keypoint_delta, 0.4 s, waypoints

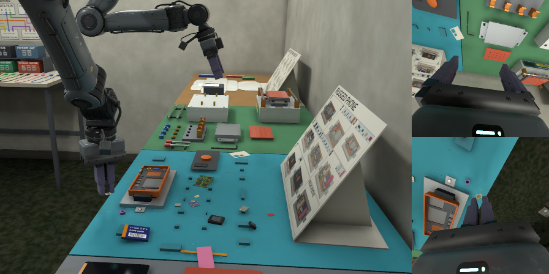R -239 400 826, 0 100 0, -86 0 -51, 12. L 47 198 1335, 34 94 -2, 7 0 100, 94. Base. Camera 458, 0 31 95, 100 -1 0

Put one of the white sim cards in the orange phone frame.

R524500531499500480499500520 L500500500500500500500500500
